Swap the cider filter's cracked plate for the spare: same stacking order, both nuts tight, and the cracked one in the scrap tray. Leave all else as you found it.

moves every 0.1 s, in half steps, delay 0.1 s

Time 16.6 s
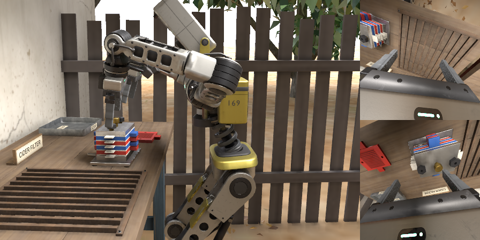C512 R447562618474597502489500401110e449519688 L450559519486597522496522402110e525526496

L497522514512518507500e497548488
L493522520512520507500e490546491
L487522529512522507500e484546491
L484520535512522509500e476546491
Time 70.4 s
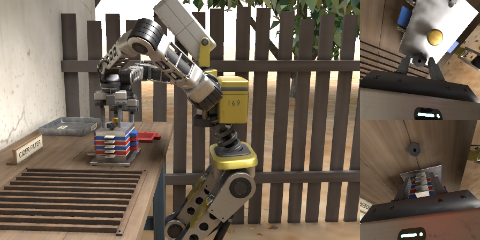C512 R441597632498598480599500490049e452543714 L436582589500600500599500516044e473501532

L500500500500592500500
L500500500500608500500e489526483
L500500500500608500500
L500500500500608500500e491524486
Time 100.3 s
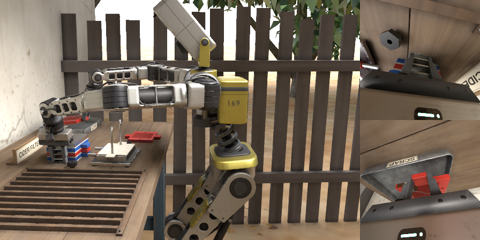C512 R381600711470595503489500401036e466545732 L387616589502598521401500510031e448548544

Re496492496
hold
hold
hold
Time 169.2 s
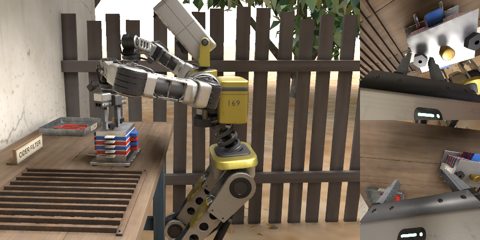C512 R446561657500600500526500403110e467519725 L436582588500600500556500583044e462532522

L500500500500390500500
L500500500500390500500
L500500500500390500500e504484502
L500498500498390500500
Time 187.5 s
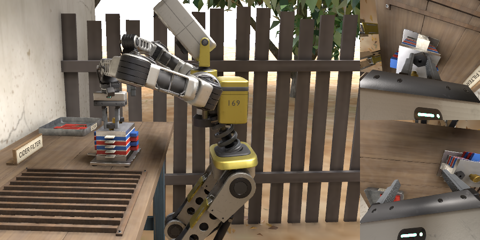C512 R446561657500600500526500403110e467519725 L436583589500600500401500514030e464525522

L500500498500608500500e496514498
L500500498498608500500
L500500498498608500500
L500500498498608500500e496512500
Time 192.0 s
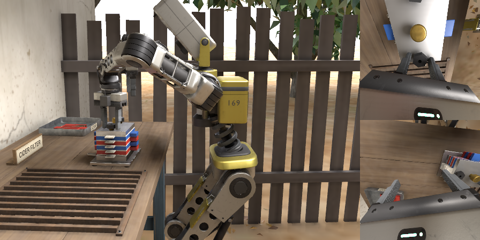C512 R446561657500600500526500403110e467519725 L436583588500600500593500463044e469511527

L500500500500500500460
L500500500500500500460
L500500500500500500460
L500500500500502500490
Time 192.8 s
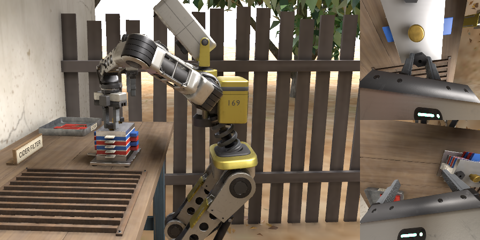C512 R446561657500600500526500403110e467519725 L436583588500600500586500450030e468512526

L500500500500604500500e494518492
L500500500500604500500
L500500500500604500500
L500500500500604498500e496516494
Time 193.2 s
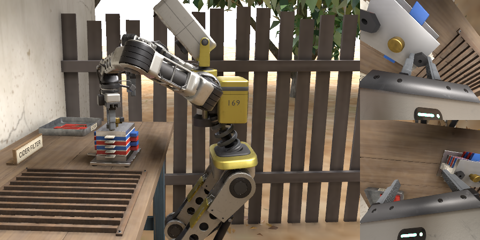C512 R446561657500600500526500403110e467519725 L436583588500600500527500404030e467516524

L500500500500602498500
L500500498500602500500
L500500498500604500500e494518496
L500500498500604498500
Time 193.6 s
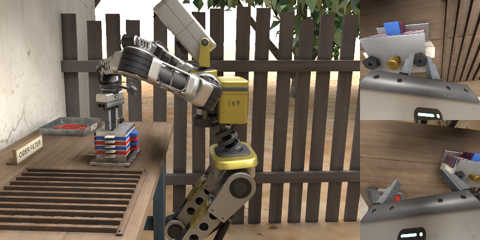C512 R446561657500600500526500403110e467519725 L436583589500600500451500413030e466521523

L500500498500604500500e496512498
L500500498498604500500
L500500498498604500500
L500500498498604500500e496512498
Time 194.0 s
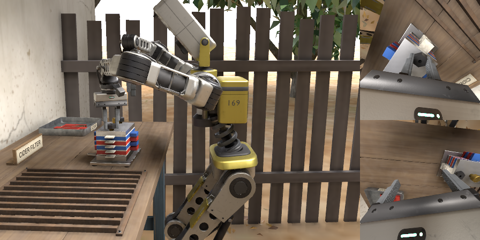C512 R446561657500600500526500403110e467519725 L436583589500600500404500474030e465524522

L500500498498604500500
L500500498498602500500
L500500498498602500500e496510500
L500500498500604500500
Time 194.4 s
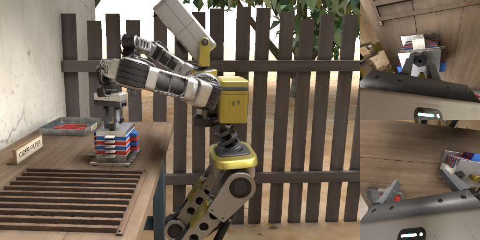C512 R446561657500600500526500403110e467519725 L436583589500600500413500549030e464527522

L500500498500604500500
L500500498500604500500e498508500
L500500498500604500500
L498500498500604500500
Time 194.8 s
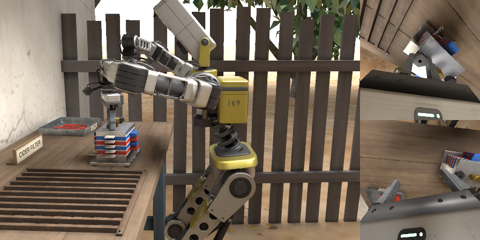C512 R446561657500600500526500403110e467519725 L436583588500600500473500596030e463530522

L498500498500606500500e498510498
L500500500500606500500
L500500500500600500500
L500500500500564500500
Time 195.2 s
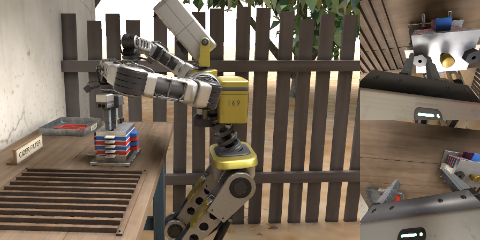C512 R446561657500600500526500403110e467519725 L436583588500600500548500588030e462532521

L500500500500526500500
hold
hold
L500500500500504500514
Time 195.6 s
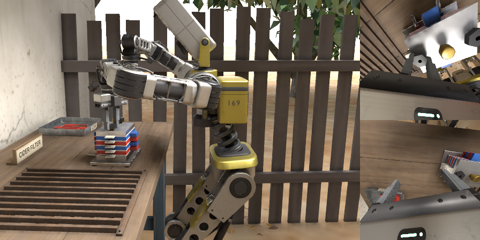C512 R446561657500600500526500403110e467519725 L436583588500600500570500572030e462534522

hold
hold
hold
hold
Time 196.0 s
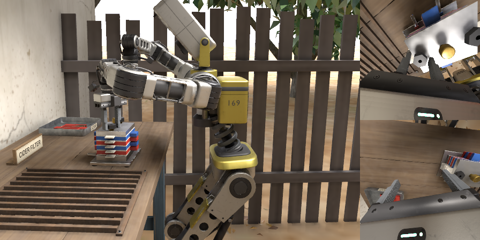C512 R446561657500600500526500403110e467519725 L436583588500600500571500571044e462534522

hold
L500474500
L500448498500498500540e508470500
L499442486500484500540
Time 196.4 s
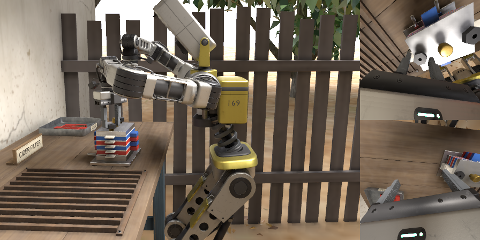C512 R445561657500600500526500403110e467519725 L436579588500600500571500570045e462533522

L499450472500468500540
L498462452500446500526
L499474438500426500500
L499480430500418500500e544494460
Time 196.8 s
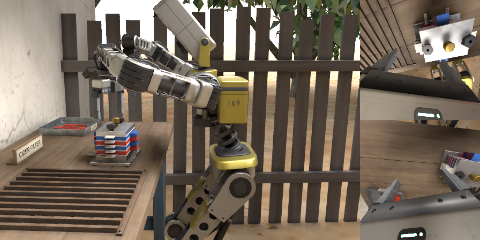C512 R446561657500600500526500403110e467519725 L435569580500600500545500589110e466528518

L498482428500416500500e546494462
L499482430500416500500e544496466
L499482430500416500500
L499482430498418500500
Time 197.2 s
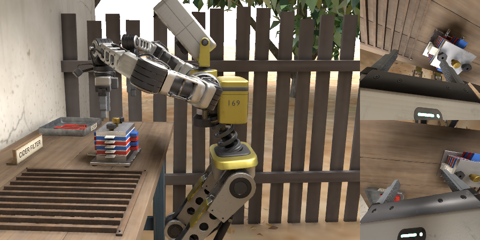C512 R446561657500600500526500403110e467519725 L435565565500600501483499598110e476527510

L497484432498422500500
L497488444500436500500
L498490462500454500500
L499494480498476500500
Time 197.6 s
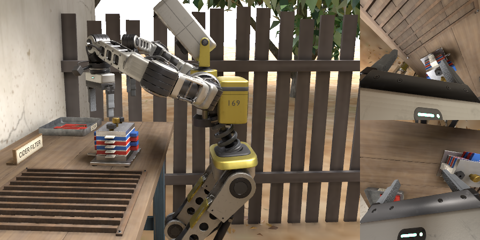C512 R446561657500600500526500403110e467519725 L434562551499600501435499576110e484529504

R500500500 L500498494500492500500
hold
hold
hold
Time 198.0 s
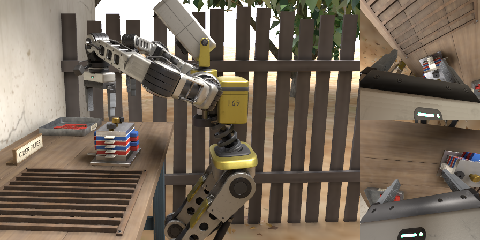C512 R446561657500600500526500403110e467519725 L434561550499600500429499571110e485529503

hold
hold
hold
hold
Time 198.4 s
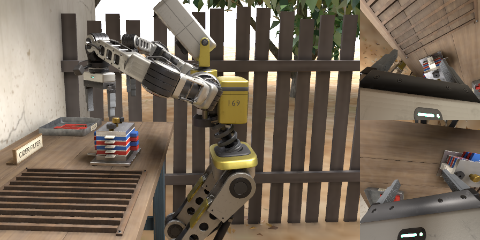C512 R446561657500600500526500403110e467519725 L434561550500600500430499571110e485529503

hold
hold
hold
hold
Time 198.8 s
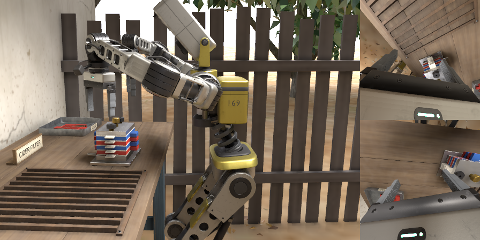C512 R446561657500600500526500403110e467519725 L434561550500600500430499571110e485529503

done
